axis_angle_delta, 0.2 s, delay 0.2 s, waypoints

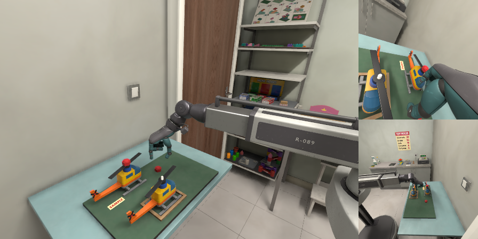R 739 51 171, -1 1 -100, 81 58 0, 29, tips 15 14 122, 15 79 123, 7 36 87, -9 31 78, -18 32 70. Base. Camera 351 610 613, 43 -82 -37, -88 -47 2

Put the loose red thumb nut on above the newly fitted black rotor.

position: 4.2 -5.7 -5.0; rotation: -0.02 0.00 1.00 26.4; gripper: 2.3; thumb: 0.0 0.0 0.0; index: 0.0 -0.5 0.0; middle: 0.0 0.1 0.1; ring: 0.0 -0.1 -0.2; little: 0.1 0.0 -0.1
base: -0.1 0.0 0.0
